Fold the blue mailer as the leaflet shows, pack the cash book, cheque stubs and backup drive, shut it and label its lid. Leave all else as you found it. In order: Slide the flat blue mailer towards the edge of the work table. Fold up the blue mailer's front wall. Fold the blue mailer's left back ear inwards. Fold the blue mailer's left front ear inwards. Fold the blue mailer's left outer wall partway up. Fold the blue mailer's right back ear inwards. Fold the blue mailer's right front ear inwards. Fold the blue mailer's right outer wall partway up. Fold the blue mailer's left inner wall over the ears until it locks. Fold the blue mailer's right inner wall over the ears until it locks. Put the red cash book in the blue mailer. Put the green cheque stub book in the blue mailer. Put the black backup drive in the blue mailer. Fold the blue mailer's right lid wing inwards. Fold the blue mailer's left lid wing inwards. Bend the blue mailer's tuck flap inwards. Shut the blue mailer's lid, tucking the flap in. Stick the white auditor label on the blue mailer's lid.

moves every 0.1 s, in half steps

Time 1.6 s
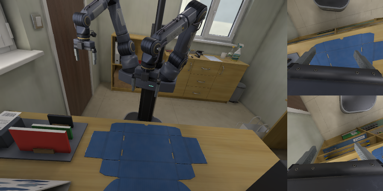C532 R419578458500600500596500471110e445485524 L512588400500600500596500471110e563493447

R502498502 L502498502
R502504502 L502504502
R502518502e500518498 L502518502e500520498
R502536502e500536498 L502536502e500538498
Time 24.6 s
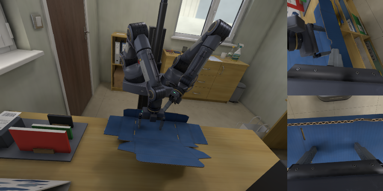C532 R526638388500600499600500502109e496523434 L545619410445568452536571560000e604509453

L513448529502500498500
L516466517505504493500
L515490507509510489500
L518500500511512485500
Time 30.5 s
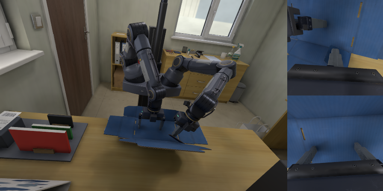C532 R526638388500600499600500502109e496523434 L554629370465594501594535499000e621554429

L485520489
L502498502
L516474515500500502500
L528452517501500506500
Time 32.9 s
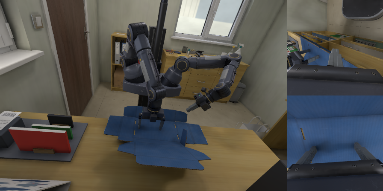C532 R526638388500600499600500502109e496523434 L585624420433574501574567499000e662553482

hold
hold
L500500500
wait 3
L492510501
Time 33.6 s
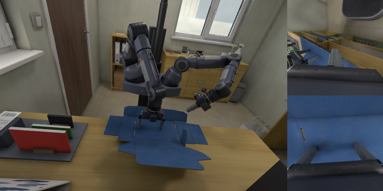C532 R526638388500600499600500502109e496523434 L585624420433574501574567499000e662553482

L484524502
L476534502
L472538503
L474536503
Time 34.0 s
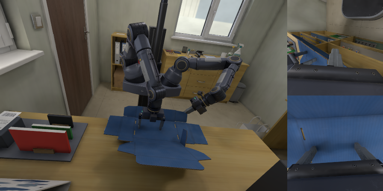C532 R526638388500600499600500502109e496523434 L580632420433574501574567499000e662557478

L480530498
L490514481
L498498462
L503486447500500498500
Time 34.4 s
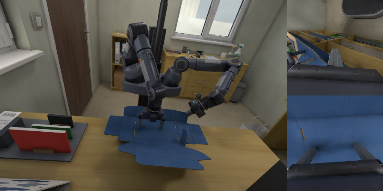C532 R526638388500600499600500502109e496523434 L579634414433574501574567499000e661560473

L502478441499500494500e484496461
L492474440499500488500e475486450
L480474442500500484500e466470443
L465478455500500482500
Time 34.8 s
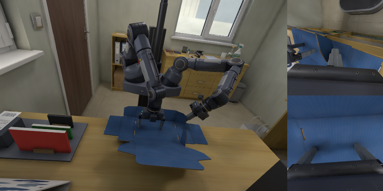C532 R526638388500600499600500502109e496523434 L577629402440580501580560499000e655556462

L454480466498500480500
L443482477498500478500
L439488490500500478500
L438500502500500478500
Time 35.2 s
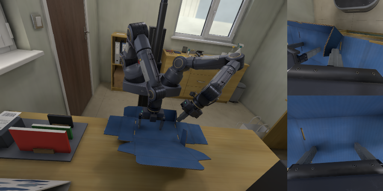C532 R526638388500600499600500502109e496523434 L566627398452588501588548499000e644546450

L441512512500500478500e443470455
L444522524498500482500
L453528533499500486500
L469522531
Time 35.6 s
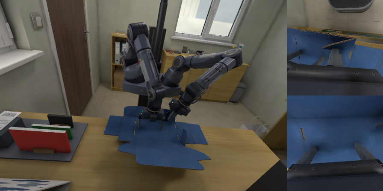C532 R526638388500600499600500502109e496523434 L554632403465594500594535498000e632540442

L482512520
L502498500
L516482480500500502500
L527462473501500506500
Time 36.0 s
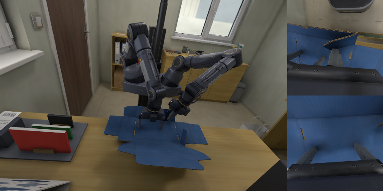C532 R526638388500600499600500502109e496523434 L555630401464593500593536498000e632540442

L532448477501500508500
L527436485501500508500e527492531
L519428492501500506500e521484532
L514426497500500504500e513476531
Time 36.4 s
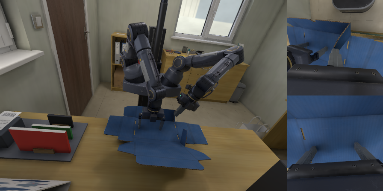C532 R526638388500600499600500502109e496523434 L561616398459591501591541499000e637537449

L514432501496498504500e514474535
L526462520481490508500
L536494543467482513500
L542508556459476514500
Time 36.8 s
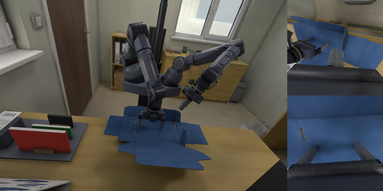C532 R526638388500600499600500502109e496523434 L566609402455588486589546499000e643530463

L544510558457476514500
L544518554461478514500
L545532546465480514500
L541550530477488508500
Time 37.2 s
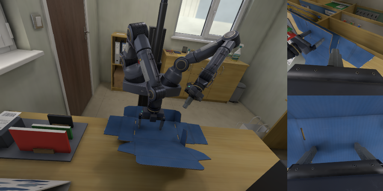C532 R526638388500600499600500502109e496523434 L577615415451573452583555499000e646521485

L538566514488494505500
L530566503
L522554502
L512530501
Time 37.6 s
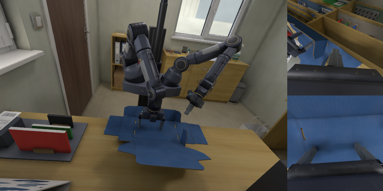C532 R526638388500600499600500502109e496523434 L583628415451570449582557499000e649527480

hold
hold
hold
hold
hold
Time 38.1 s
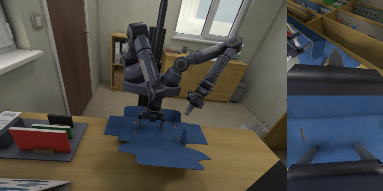C532 R526638388500600499600500502109e496523434 L584629415451571449583556499000e649527480

L496512500
L492526499
L489536495
L489544493
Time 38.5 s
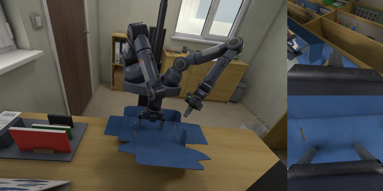C532 R526638388500600499600500502109e496523434 L583633415451571449582557499000e647529473

L489548493
L489544489500500498500
L489528475
L490508465
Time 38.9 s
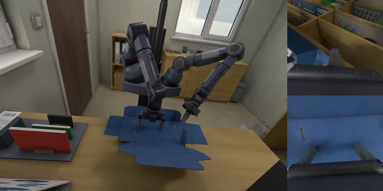C532 R526638388500600499600500502109e496523434 L580642411451571449583556498000e645534461

L497480472
L501460488502500500500
L499450492506504501500
L493448493512508501500
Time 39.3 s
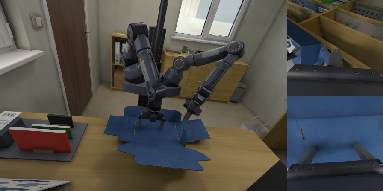C532 R526638388500600499600500501110e496523434 L580637408450572452583556499000e646532465

L485450491514510497500
L473454493513510493500
L463462496511508489500e472470485
L458472500511508487500e457462472
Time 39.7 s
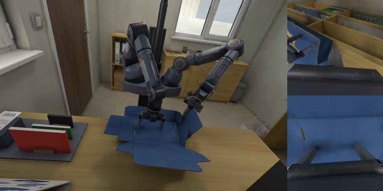C532 R527638388500600499600500501109e496523434 L575628406451579464585552499000e646529468

L464480502509506489500e457464472
L474488501505504491500e468476481
L498496504498500500500e502498504
L523500512493496509500
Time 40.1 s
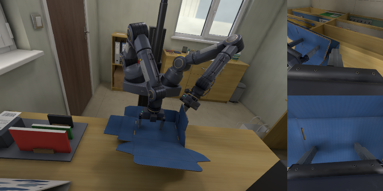C532 R527638388500600499600500502109e496523434 L570626406455584469588547498000e640525465

L531492533491494513500
R497510506 L525478550491496513500
R496488504502500500500 L515456547
R496456500 L503438532
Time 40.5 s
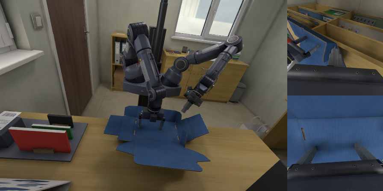C532 R526637389500600500600500502110e496522434 L577621414449577462584554499000e648526480

R499416494500502500500 L496428520
R499400490500504498460 L491432511502500498540e490476543
R490414485499504492460 L477460490509502487540e476476482
R478436476501502486460 L461492470516506478540e464482421
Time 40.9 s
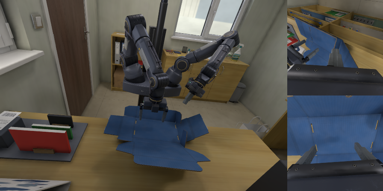C532 R526619386502600500600498500110e490515440 L575608416453581465586551500002e646520487

R467452469500502480500 L453508456519506472540e463500391
R452470461501502468460 L449510449523506466540e461522371
R437486450500500456460 L442510443524506461540e444534357
R424496441499500448460 L436512440526508461540
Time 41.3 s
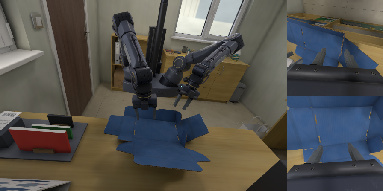C532 R516612377525597500597475499070e473516439 L564610405472594481596529502059e636523461

R419496438499500446460 L436512440526510459540
R423498437499500448460 L436516442523508464536
R425502437499500452460 L436526442517506472500
R429526437500500464473 L445548447508504483500
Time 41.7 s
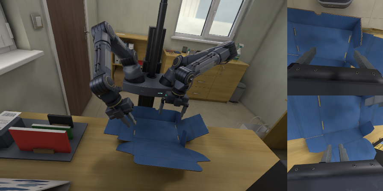C532 R499612363560580499580440499013e451531434 L550615391497600499600503499110e613532435

R442548439500500480500 L456568458
R459552452 L476586476
R473544467 L491592493
R486524483 L500572500
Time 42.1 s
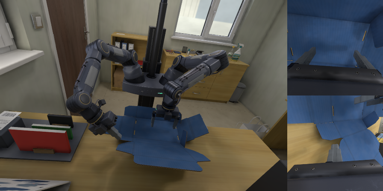C532 R489622352567574500574433499000e449549426 L543632385501600500600499498110e603543426

R496508496 L500542502
L502524502
R502498502 L502518502
L502518502
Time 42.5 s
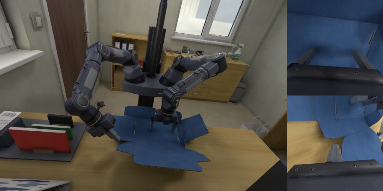C532 R488623352567575499575433499000e449551425 L543638385500600499600500498110e602545424

L502518502502500500500
hold
hold
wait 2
R500498498
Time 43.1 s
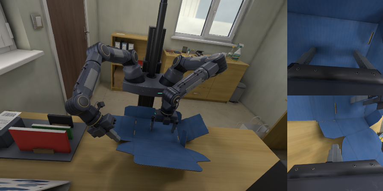C532 R488623351566575499575434499000e449551425 L543638385500600500600500498110e602546424

hold
hold
hold
R502510504500504498500
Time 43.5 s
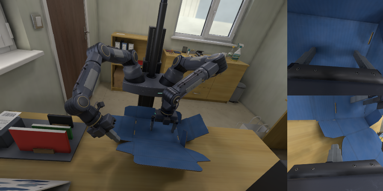C532 R488623351567575499575433499000e449552425 L543638385500600500600500498110e602546424

R503522506500506498500
R506536503500504500500
R512544501
R516546500
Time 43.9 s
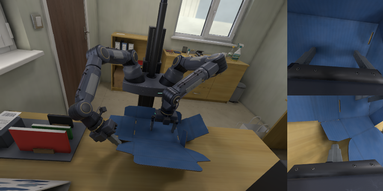C532 R490632352567574498574433497000e449555424 L543638385500600500600500498110e602546424

R512536503
R507518509
R498500516
R480484526
